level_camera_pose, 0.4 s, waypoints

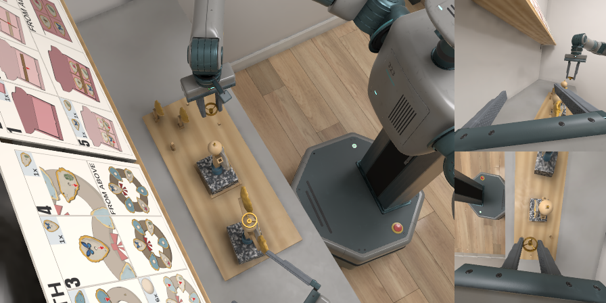R -61 1150 616, 0 100 1, -93 0 -38, 37. L 45 1116 153, -79 7 61, 58 -23 78, 128. Base. Camera 1404, -1 92 39, 100 1 0
R485787404500600501407500462037 L511779288421507561558477578128 B500500500

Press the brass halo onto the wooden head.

R487782380499600500420500440027
